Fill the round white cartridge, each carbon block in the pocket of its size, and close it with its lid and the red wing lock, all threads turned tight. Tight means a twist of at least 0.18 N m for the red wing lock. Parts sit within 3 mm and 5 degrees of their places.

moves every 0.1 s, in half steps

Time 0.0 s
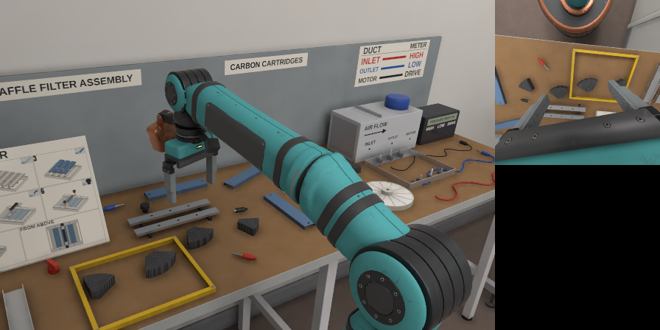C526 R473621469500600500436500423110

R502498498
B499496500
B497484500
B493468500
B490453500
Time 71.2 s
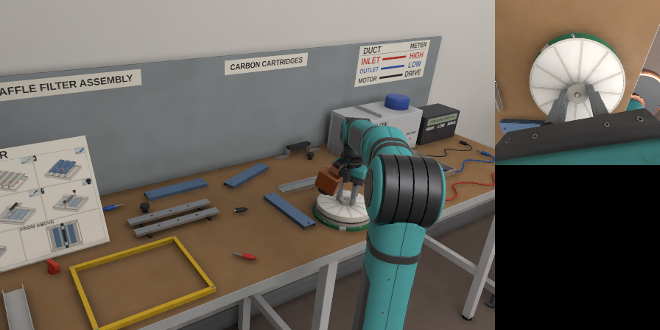C526 R583672551500600500577500436036

R500510498
R500506498
R500502498500500500510
hold
R500498498
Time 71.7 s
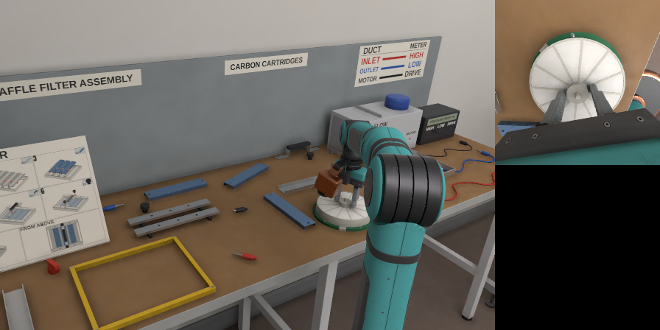C526 R583674551500600500577500436046

hold
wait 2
R500480498
R496458496
R476426489500494500500
R449408477500486500488
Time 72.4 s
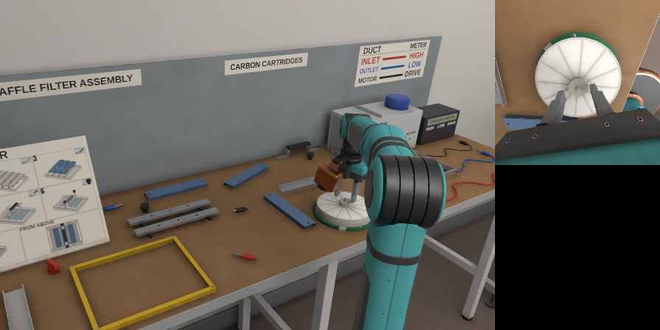C526 R581667550500600499577500437045

R409420460500478500500
R375444447502474500500
R350474437500470500500
R342488434500468500500
R340498434500466502500
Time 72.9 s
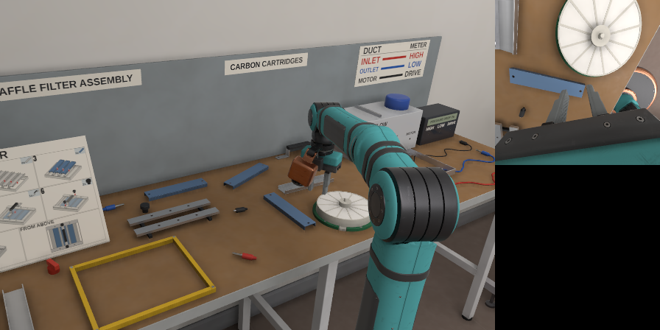C526 R555658540501600500588499453034

R340498434500464502500
R338500432500462502500
R338498432500460502500
R338500432500460502500
R338500434500460502500
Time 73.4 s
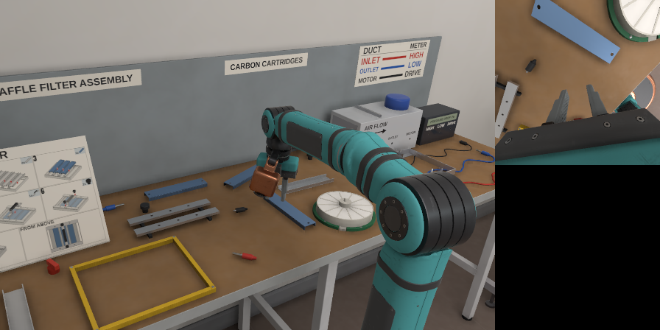C526 R523658527501600500598499478034

R338500434498460502500
R338500434498458502500
R338500434498456502500
R338500434500456502500
R338498434500456502500
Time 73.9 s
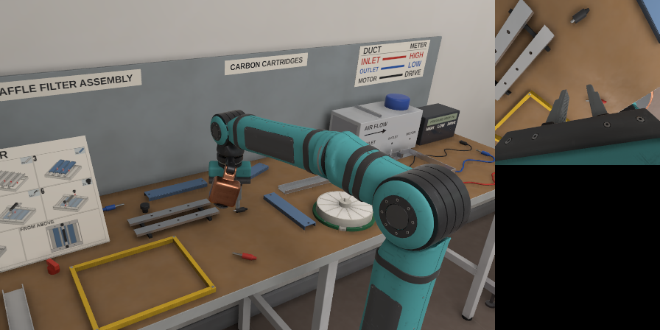C526 R490658513501600500600499507034

R338498434500458502500
R338500434498458502500
R338500436498458502500
R338500436498458502500
R338500434500458502500
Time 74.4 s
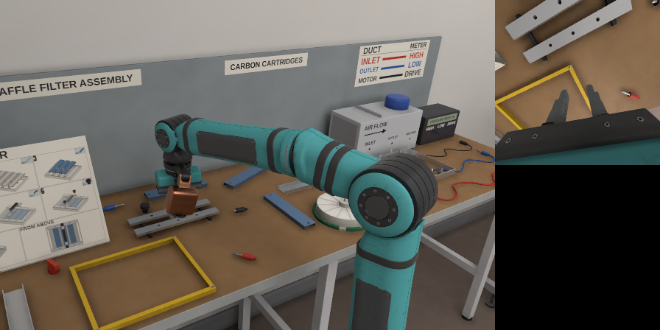C526 R457658500501600500593499536034

R338500434500458502500
R338500434500458502500
R338500436498460502500
R338500436498460502500
R338500436498462502500
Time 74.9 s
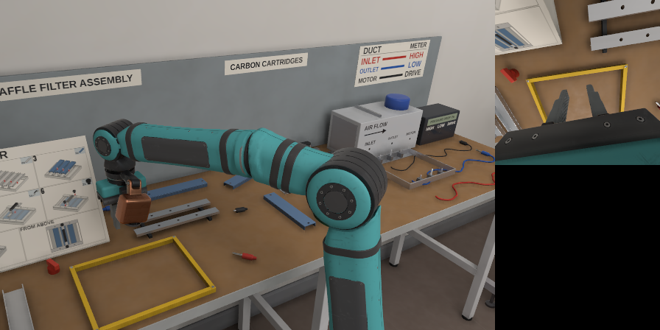C526 R425658487501600500579499561034

R338500434500464502500
R338502436500466502500
R342510436500466500500
R357532443500468500500
R379558451500472500500
